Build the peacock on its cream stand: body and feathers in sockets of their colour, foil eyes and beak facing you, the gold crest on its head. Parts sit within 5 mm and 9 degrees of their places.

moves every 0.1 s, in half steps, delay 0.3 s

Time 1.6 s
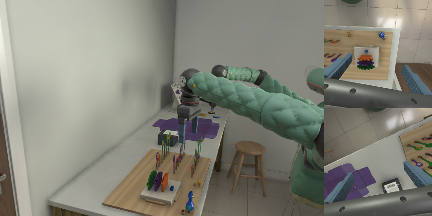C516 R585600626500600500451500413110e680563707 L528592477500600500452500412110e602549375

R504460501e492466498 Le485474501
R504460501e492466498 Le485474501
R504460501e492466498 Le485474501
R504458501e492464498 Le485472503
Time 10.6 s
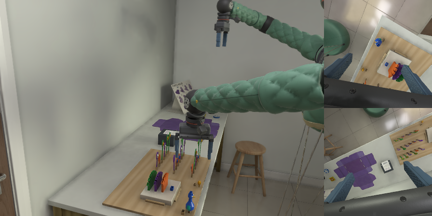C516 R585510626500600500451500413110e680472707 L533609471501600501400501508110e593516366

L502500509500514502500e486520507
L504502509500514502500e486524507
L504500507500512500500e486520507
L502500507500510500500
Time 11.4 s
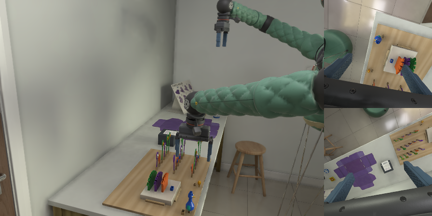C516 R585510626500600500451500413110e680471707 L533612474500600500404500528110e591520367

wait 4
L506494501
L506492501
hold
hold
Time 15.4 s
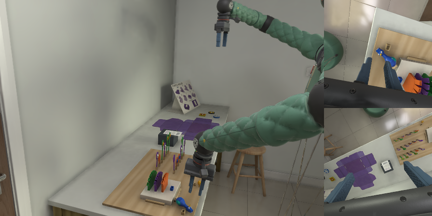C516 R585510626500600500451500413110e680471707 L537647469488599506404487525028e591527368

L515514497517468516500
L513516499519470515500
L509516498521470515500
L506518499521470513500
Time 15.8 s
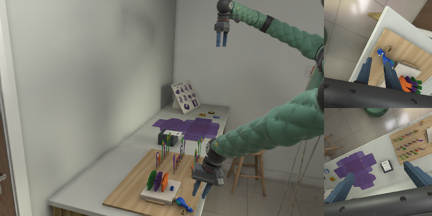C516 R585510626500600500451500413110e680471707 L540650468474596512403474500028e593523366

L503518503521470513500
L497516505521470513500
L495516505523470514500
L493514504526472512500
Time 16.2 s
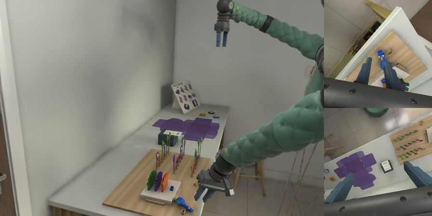C516 R585510626500600500451500413110e680471707 L542654468461590519409466475028e594522366

L490512506526474512500
L490510508526476510500
L490508508524478510500
L490508506520480509500
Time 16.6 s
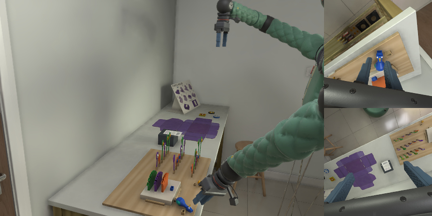C516 R585510626500600500451500413110e680471707 L540657469449582525420465451028e594526366

L488508507515486506500
L490510508510492502500
L490510506
L495504503501498502500
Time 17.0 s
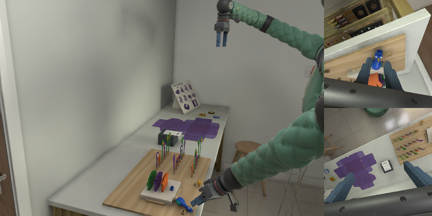C516 R585510626500600500451500413110e680471707 L537660470440574529431469435028e594530367

hold
hold
hold
L500500500
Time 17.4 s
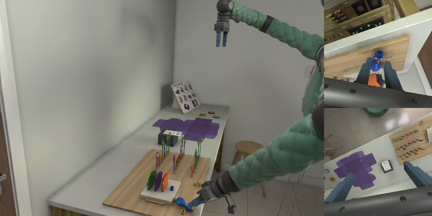C516 R585510626500600500451500413110e680471707 L535662471438573530433471432028e593534368

L495504503
L490508506500502500500
L490510508
L490512506
L493510504
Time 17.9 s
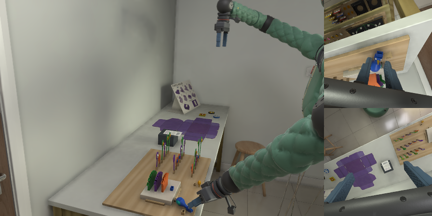C516 R585510626500600500451500413110e680471707 L534663471438573530433471432028e593535368

L495506503
L497502503498500500472
hold
L502498500500500500500
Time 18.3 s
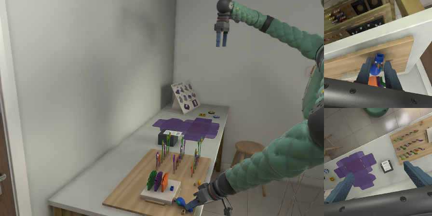C516 R585510626500600500451500413110e680471707 L532666473438573531432471432028e592538369

hold
L502494499
L502480500
L502464500
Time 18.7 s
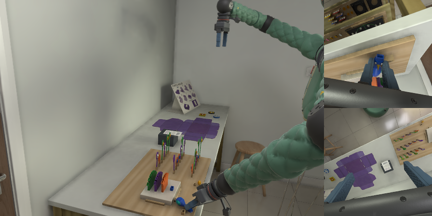C516 R585510626500600500451500413110e680471707 L531666473439573530432471433019e592539369

L502452500498502501500
L500448498495508505500
L493450494485520513500
L488456491473532518500
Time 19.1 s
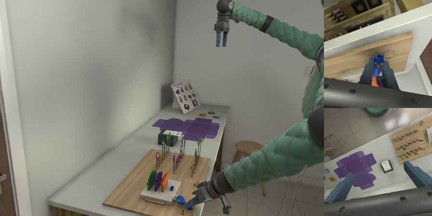C516 R584510626500600500451500413110e680471707 L531663473439573530432471433019e592536369

L481458491461544526500
L479456495454550530500
L477452503451554533500
L479450511449554533500
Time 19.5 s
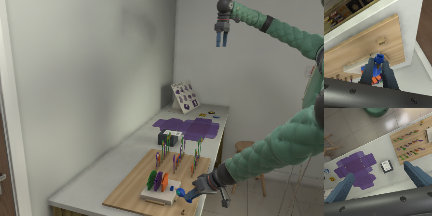C516 R585510626500600500451500413110e680471707 L530654472437572531427459446019e593529367

L481452518447552533500
L481454526445552534500
L481458537445552534500
L483462543445552534500
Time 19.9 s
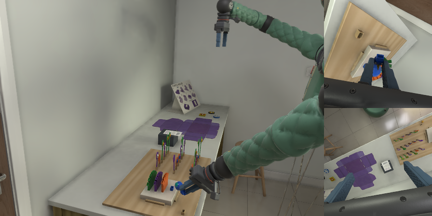C516 R585510626500600500451500413110e680471707 L524645472433568531427432493019e594524366

L485470546445550534500
L484478548445550534500
L487486546443548534500
L489492547441548533500e473546526
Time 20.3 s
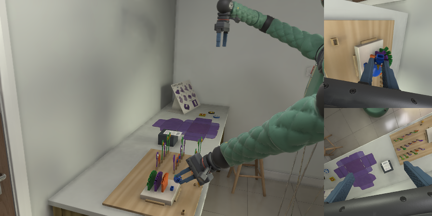C516 R585510626500600500451500413110e680471707 L520636479429563531453425546019e593526367

L493498546441546533500
L496502542443544534500
L503508538445540530500
L504510534453534526500
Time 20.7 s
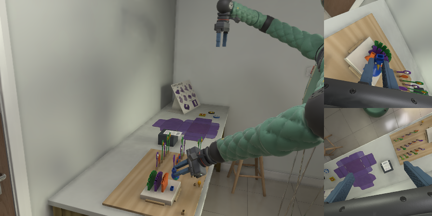C516 R585510626500600500451500413110e680471707 L517634489425559531492446584019e589533370

L503512530462528522500
L503516523469522517500
L503518513481512510500
L503514505493504504500
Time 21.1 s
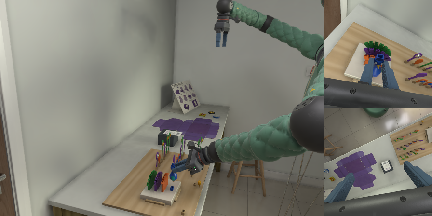C516 R585510626500600500451500413110e680471707 L516636497422555531526483595019e586541374

L502508500498502501500
hold
hold
hold
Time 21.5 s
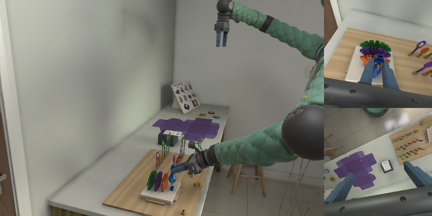C516 R585510626500600500451500413110e680471707 L516640500421553531537500593019e584546377

L504502501
L504508499
L502514499
L502514500
L502514500
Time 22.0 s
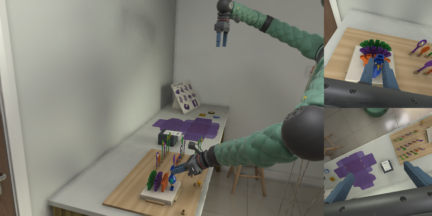C516 R585510626500600500451500413110e680471707 L516641500421553532537500593019e584546377

L504514501
hold
hold
hold
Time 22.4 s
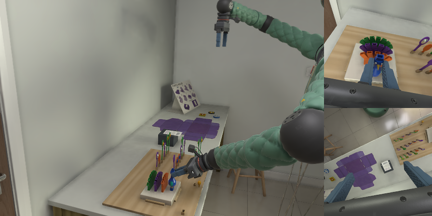C516 R585510626500600500451500413110e680471707 L516644500421553532537500593019e584548378

L502496500500500500510
hold
hold
hold
L511492496
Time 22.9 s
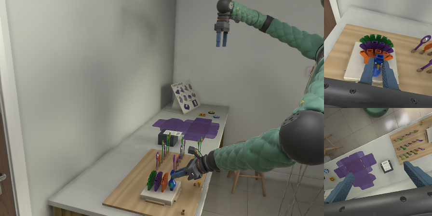C516 R585510626500600500451500413110e680471707 L516646500421553532537500593019e584549378

L523484491
L537474490502498499492
L547468493503496495500
L552466504510490484500
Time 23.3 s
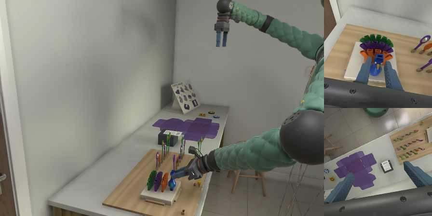C516 R585510626500600500451500413110e680471707 L517645499421553532537500593029e584549378

L552468516517480471500
L550472532524468459500
L547476546529460449500
L544482556528454443500
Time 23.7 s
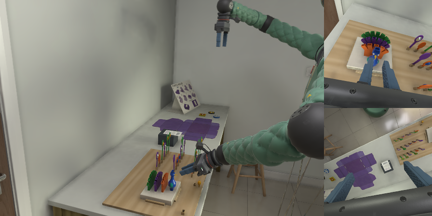C516 R585510626500600500451500413110e680471707 L527639499424558530532492595021e586544375

L540486563526448442500e458542547
L533494568521444445500
L527500568517440446500
L523506569513440447500
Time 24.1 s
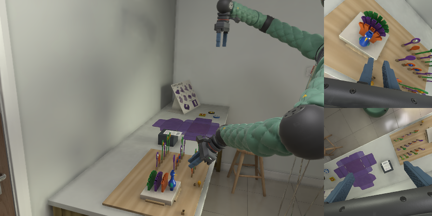C516 R585510626500600500451500413110e680471707 L536635508441578523495468595021e583546378

L518512572510436449500
L515520567505436454500
L511526564498434456500
L509530558495440462500
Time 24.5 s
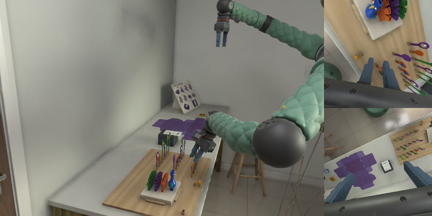C516 R585510626500600500451500413110e680471707 L541636523467593513445469577021e574558391

L507536547493448468500
L507544532493462476500
L506546520495478486500
L504542509499490496500
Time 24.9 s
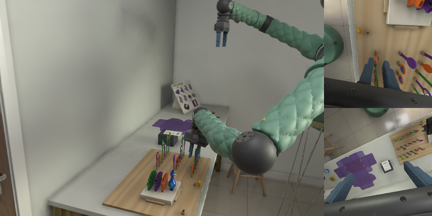C516 R584510626500600500451500413110e680471707 L542642535492600503411492544021e567573408

L503528503
L502514500
hold
hold
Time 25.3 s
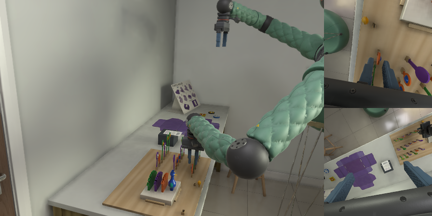C516 R585510626500600500451500413110e680471707 L543652539502600499405502530021e566581416

hold
L502498500500500500479
hold
hold
hold
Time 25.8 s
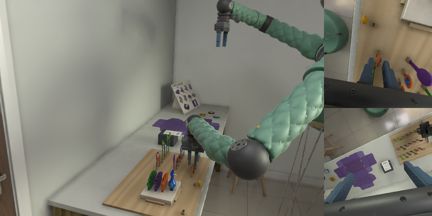C516 R585510626500600500451500413110e680471707 L543653539501600500405501530021e567582416

L504486501
L504468501e487490509
L499448498500496500500
L494432492502488499500
